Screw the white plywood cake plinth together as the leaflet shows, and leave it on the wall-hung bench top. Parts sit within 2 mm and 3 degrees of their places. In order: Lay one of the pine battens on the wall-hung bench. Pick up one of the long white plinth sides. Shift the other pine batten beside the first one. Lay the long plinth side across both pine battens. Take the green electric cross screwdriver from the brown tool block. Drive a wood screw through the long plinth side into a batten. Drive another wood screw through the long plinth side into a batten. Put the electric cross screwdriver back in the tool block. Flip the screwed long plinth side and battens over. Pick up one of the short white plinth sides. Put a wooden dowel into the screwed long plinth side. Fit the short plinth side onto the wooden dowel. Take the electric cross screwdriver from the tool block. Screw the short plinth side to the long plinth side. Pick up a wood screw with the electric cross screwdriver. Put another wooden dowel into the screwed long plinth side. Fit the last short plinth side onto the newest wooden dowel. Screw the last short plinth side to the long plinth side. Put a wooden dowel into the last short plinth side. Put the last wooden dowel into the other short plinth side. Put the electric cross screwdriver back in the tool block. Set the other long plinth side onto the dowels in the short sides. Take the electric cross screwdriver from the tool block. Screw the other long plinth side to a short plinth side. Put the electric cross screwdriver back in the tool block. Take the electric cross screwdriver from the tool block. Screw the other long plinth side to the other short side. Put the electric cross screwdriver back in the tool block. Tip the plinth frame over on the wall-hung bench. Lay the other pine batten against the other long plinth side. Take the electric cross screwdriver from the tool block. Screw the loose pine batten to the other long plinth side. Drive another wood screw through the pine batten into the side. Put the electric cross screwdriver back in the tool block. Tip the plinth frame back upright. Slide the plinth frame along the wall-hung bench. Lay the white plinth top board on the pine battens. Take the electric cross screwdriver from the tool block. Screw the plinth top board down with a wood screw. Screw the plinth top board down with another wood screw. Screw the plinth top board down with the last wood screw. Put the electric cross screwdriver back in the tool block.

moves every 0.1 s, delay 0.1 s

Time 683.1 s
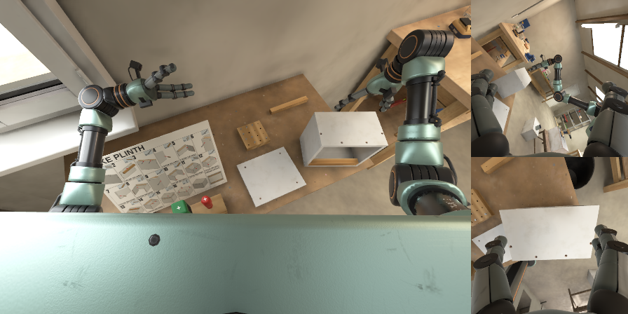C565 R607632361500599512600500501126t500422643i512578645m488578645e600603281 L466597353597488522500413451126t500590636i512412637m488412637e408618262

hold
R499500499
hold
R500498498
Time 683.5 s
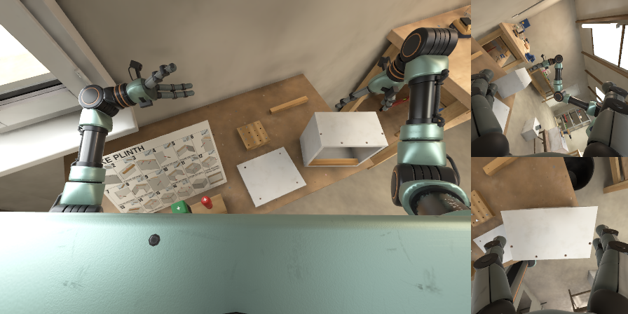C565 R607632361500599512600500501126t500421643i512578644m488578645e600603280 L466597353597488522500413451126t500590636i512412637m488412637e408618261

B497497500
B491489500
B484479500
B477469500
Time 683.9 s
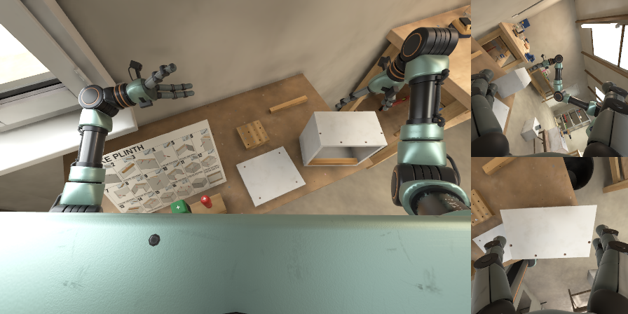C565 R608631361500599512600500501126t500421643i512578644m488578645e602603279 L466597352597488522500413452126t500590636i512412637m488412637e410618260

L506496495 B470461500
B464454500
B462451500
B460448500
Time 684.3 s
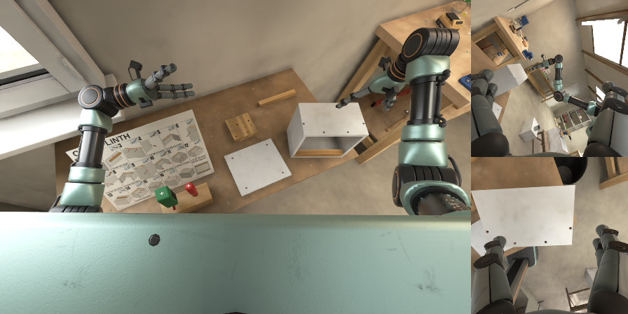C565 R608631361500599512600500501126t500421643i512578644m488578645e601603280 L466597352597488522500413451126t500590636i512412637m488412637e408618261

B460449500
B462451500
B465455500
B470461500
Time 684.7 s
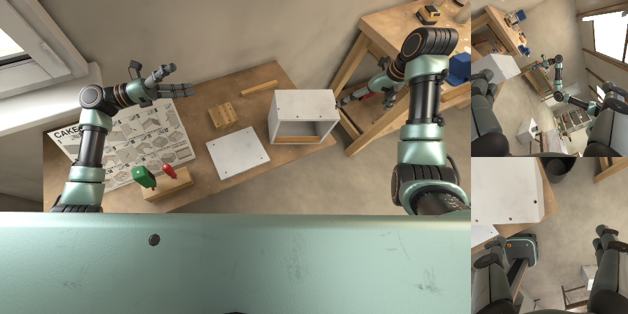C565 R607631361500599512600500501126t500421643i512578644m488578645e600603281 L466597353597488522501413451126t500590636i512412637m488412637e408618262

B476469500
B483478500
B490488500
hold
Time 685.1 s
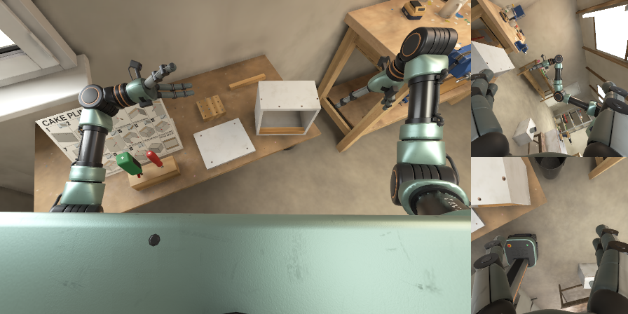C565 R607632362499599512600500501126t500421643i512578644m488578645e599603282 L465597354597489522501413451126t500590636i512412637m488412637e407618263

R497499500
hold
hold
hold
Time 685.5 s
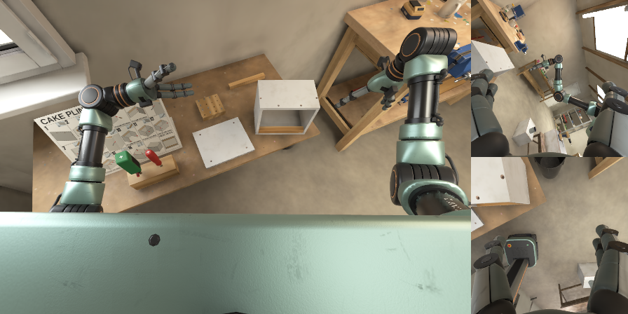C565 R608632361500599512600500501126t500421643i512578644m488578645e601603280 L466597353597488522500413451126t500590636i512412637m488412637e409618261

hold
hold
hold
hold
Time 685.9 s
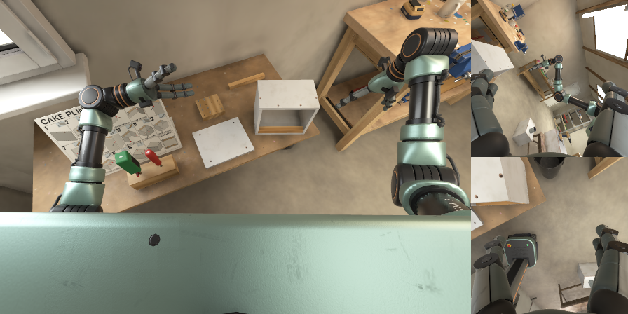C565 R607632361500599512600500501126t500421643i512578644m488578645e600603281 L466597353597488522501413451126t500590636i512412637m488412637e408618262

hold
L496501497501501503500t500496503i500503503m500503503
L493503494501502506500t500488508i500511508m500511508
L488506493502503509500t500488508i500512508m500512508
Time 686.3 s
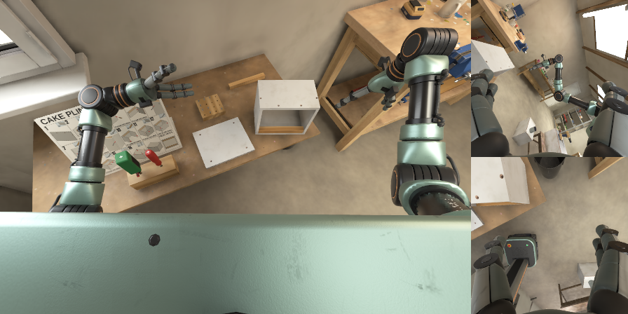C565 R607632361500599512600500501126t500421643i512578644m488578645e600603280 L465597353597490521502413451126t500589637i512412637m488412637e407618262

L484509491503505511500t500488507i500514507m500514507
L480511490503506514500t500489504i500514504m500514504
L479512489504506516500t500491502i500512502m500512502
L479513489504506517500t500494500i500512500m500512500
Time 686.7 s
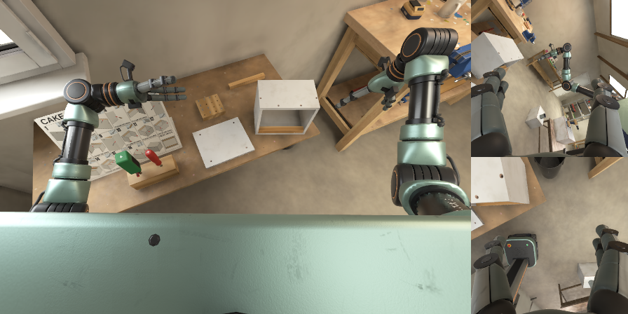C565 R607632361500599512600500501126t500421643i512578644m488578645e600603281 L459601349599505515512416448126t500575645i512427646m488427646e401614262

L479513488504507517500t500497500i500512500m500511500
L479512488504507516500t500496500i500511500m500511500
L479512488504507516500t500490500i500512500m500512500
L479513488504507517500t500490499i500512500m500512500
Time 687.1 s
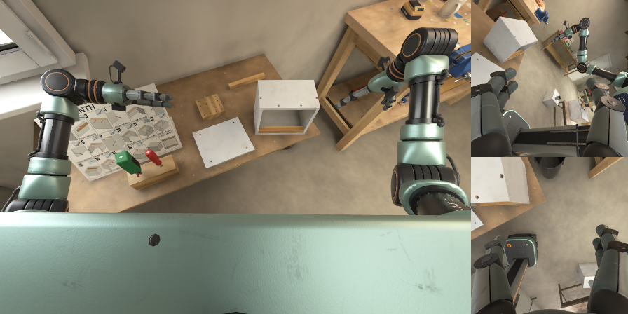C565 R607631361500599512600500501126t500421643i512578644m488578645e600603281 L450608345596528507527424441109t500568646i512442647m488442647e393609263

L480513488504507517500t500490499i500512500m500512500
L481512488503506517500t500492500i500512500m500512500
L480512488504507517500t500491500i500511500m500511500
L479513488504507517500t500491500i500505500m500505500
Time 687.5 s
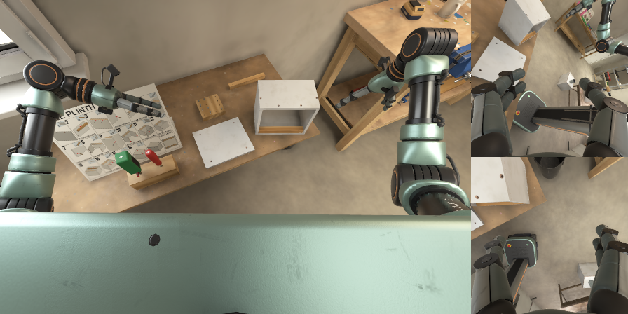C565 R607631361500599512600500501126t500421643i512578644m488578645e600603280 L441614340586551500538435434083t500556646i512456647m488456647e389605263

L480513488504507516500t500490500i500504500m500504500
L480513487504507517500t500490500
L481513488503506517500t500490500
L481513488503506516500t500491499i500510499m500510499
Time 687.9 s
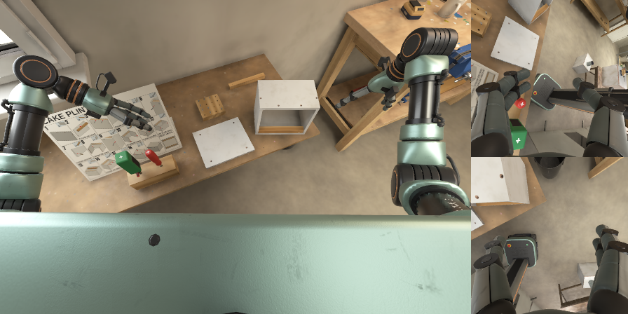C565 R607631361500599512600500501126t500421643i512578644m488578645e600603280 L432621335571571496545450426065t500545646i512462647m488462647e385602261

L480514487504507517500t500498500i500501500m500501500
L480514487504507517500t500491499i500506499m500507499
L480514487504507517500t500500501i500496500m500496500
L481513488504506517500
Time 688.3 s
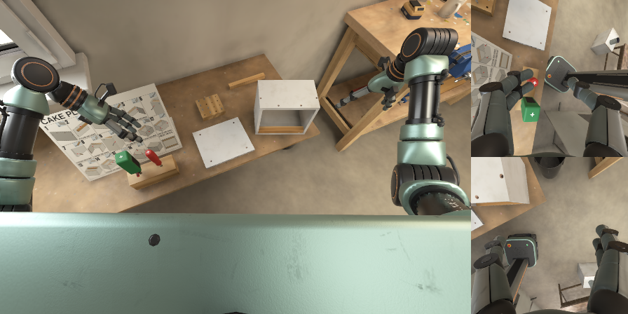C565 R607632361500599512600500501126t500421643i512578644m488578645e600603281 L423627330551586494548466419053t500537645i512467646m488467646e382600258

L481513488504506517500t500503500
L481513488503506516500
L482513488503506515500
L484511489503506513500
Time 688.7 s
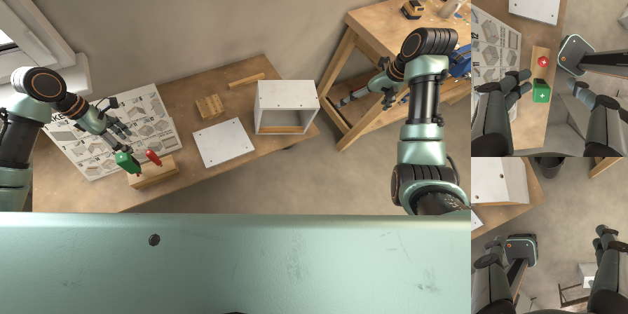C565 R607631361500599512600500501126t500421643i512578644m488578645e600603281 L413634325525597496546484413056t500537645i512464646m488464646e380599252

L486510490503505512500
L488509492503504511500
L490507493502503509500
L492505494502503507500
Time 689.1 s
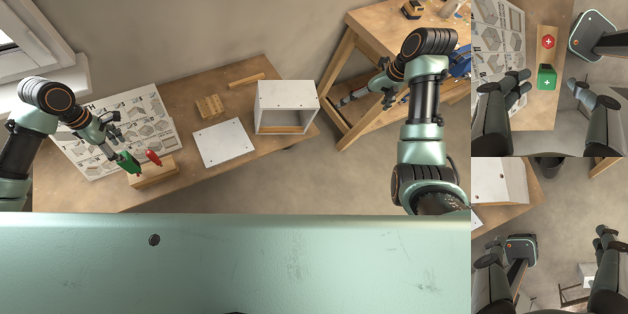C565 R607631361500599512600500501126t500421643i512578644m488578645e600603281 L407639322508600499542495409056t500537645i512464646m488464646e379599248

L493504494501502506500
L495503495501502504500
L497502497501501503500
hold
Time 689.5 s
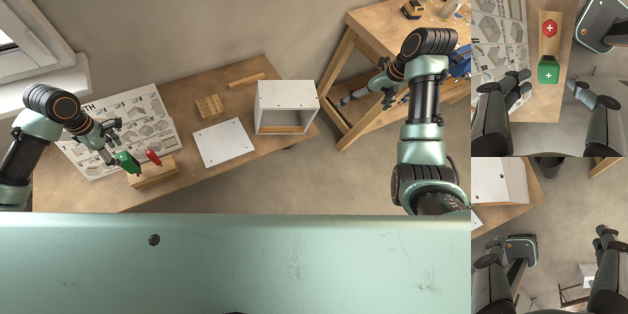C565 R607632361500599512600500501126t500421643i512578644m488578645e600603281 L404641321501600500540499408056t500537645i512464646m488464646e379599246

hold
hold
L500499498
hold
hold
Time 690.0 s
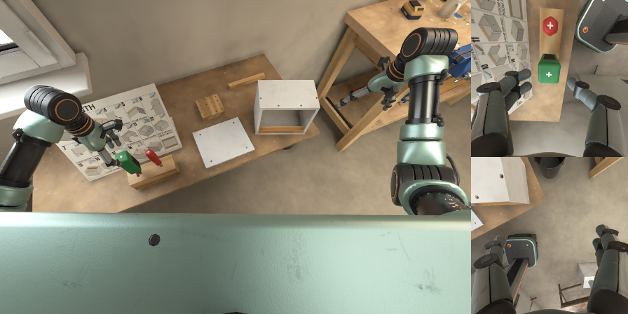C565 R607632361500599512600500501126t500421643i512578644m488578645e600603281 L404641320500600500539501408056t500537645i512464646m488464646e379599246

hold
L500507499
L501515500
L501524500
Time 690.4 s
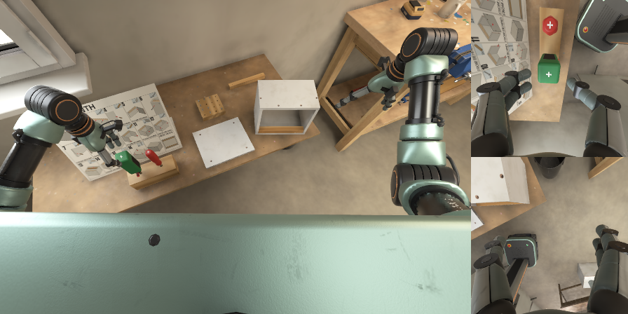C565 R607631361500599512600500501126t500421643i512578644m488578645e600603281 L404642320500600501539501408056t500537645i512464646m488464646e380600246

L501531500
L501536499500501500500
L500536499
L500531499
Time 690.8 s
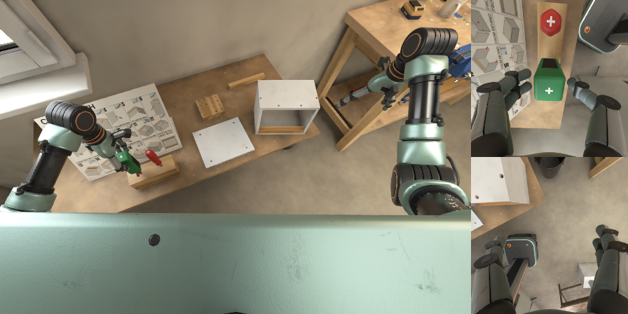C565 R607632361500599512600500501126t500421643i512578644m488578645e600603281 L404657321500600500539500408056t500537645i512464646m488464646e390610243

L500525499
L500518499
L500511499
L500505498
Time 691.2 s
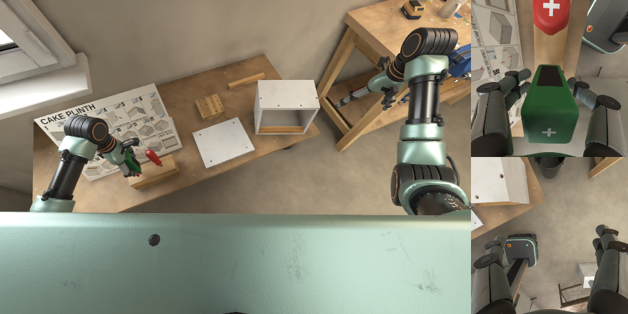C565 R607632361500599512600500501126t500421643i512578644m488578645e600603281 L404667321500600500539500408056t500537645i512464646m488464646e394614242

hold
hold
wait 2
L500499500
hold
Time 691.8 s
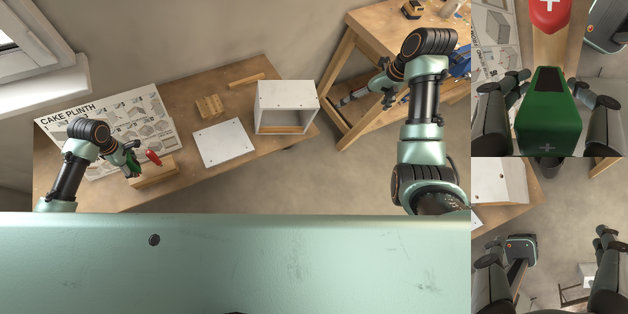C565 R607632361500599512600500501126t500421643i512578644m488578645e600603281 L404668321500600500539500408056t500537645i512464646m488464646e395614241

L500498500
hold
hold
hold
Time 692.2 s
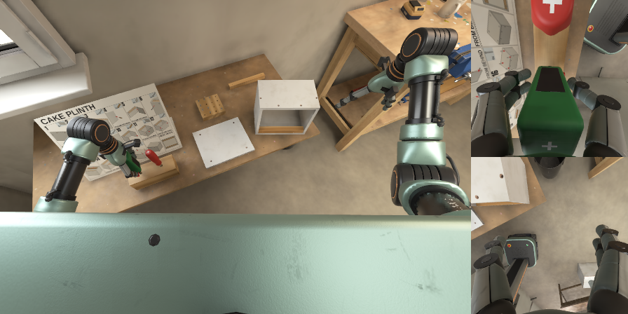C565 R607632361500599512600500501126t500421643i512578644m488578645e600603281 L404668321500600500539500408056t500537645i512464646m488464646e395614242

Lt500499500i500501500m500501500
Lt500488498i500509499m500509499
Lt500497500i500503500m500503500
Lt500488498i500509499m500509499
Lt500503501i500499501m500500501
hold
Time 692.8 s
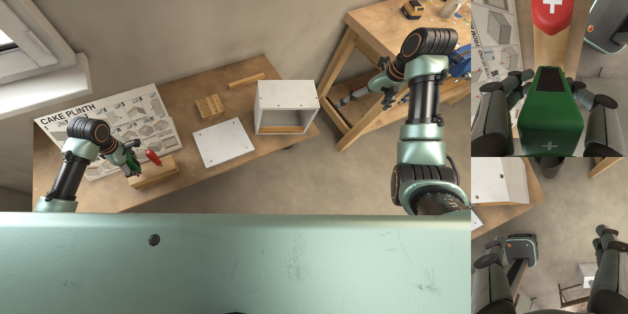C565 R607632361500599512600500501126t500421643i512578644m488578645e600603281 L404668321500600500539500408041t500529644i512470646m488470646e395614242

hold
Li500499500
Lm500499500
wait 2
L500500499
L500501499
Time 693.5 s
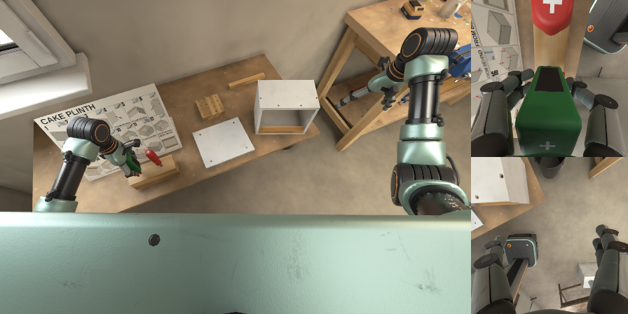C565 R607632361500599512600500501126t500421643i512578644m488578645e600603281 L404668321500600500539500408048t500533645i512468647m488468647e395614242

L500502499
L500502499
L500501499
L500501499
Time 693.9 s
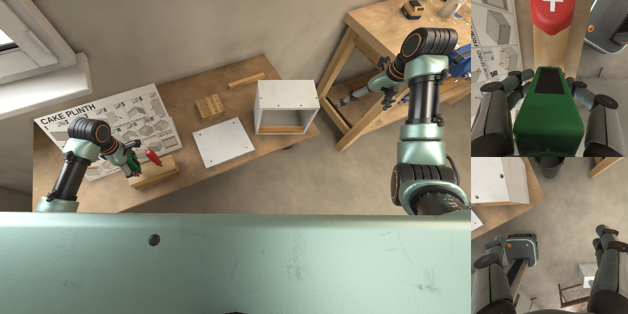C565 R607632361500599512600500501126t500421643i512578644m488578645e600603281 L404669321500600500539500408048t500533645i512468647m488468647e395614242

L500502499
L500502499
hold
hold
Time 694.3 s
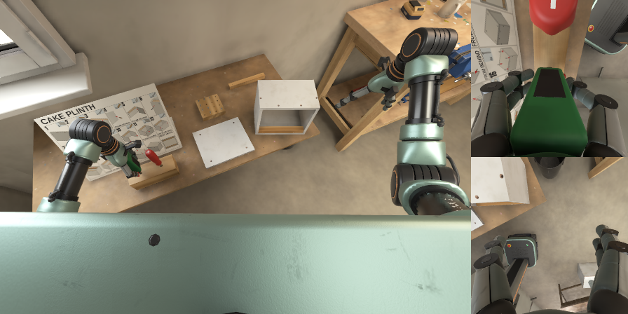C565 R607632361500599512600500501126t500421643i512578644m488578645e600603281 L404670321500600500539500408048t500533645i512468647m488468647e396614242

hold
L500500499
L500501499
L500502499
L500502499
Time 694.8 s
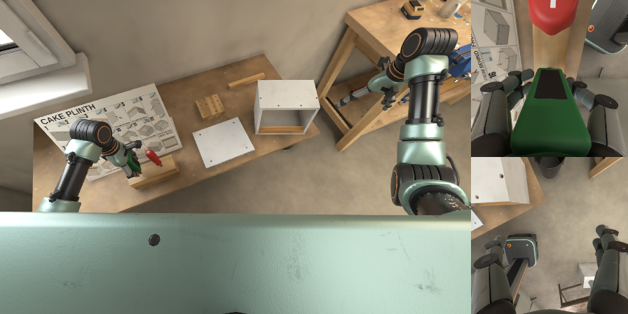C565 R607632361500599512600500501126t500421643i512578644m488578645e600603281 L404670321500600500539500408048t500533645i512468647m488468647e396615242

L500502499
hold
hold
hold
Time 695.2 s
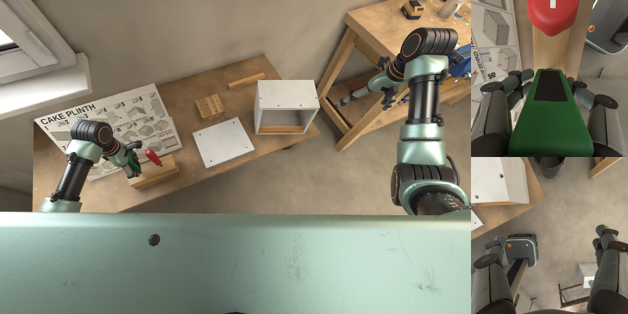C565 R607632361500599512600500501126t500421643i512578644m488578645e600603281 L404671321500600500539500408048t500533645i512468647m488468647e396615242

hold
hold
hold
hold
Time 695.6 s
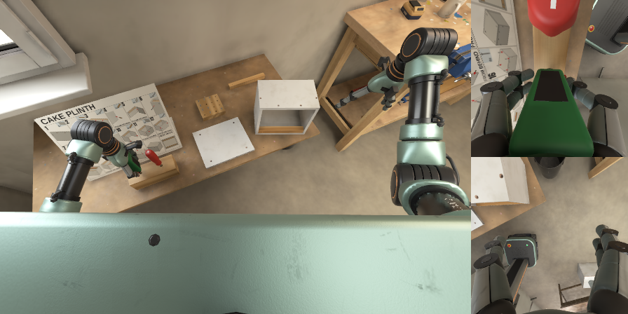C565 R607632361500599512600500501126t500421643i512578644m488578645e600603281 L404671321500600500539500408048t500533645i512468647m488468647e396615242

hold
Lt500495500i500505500m500505500
hold
Lt500495500i500505500m500505500
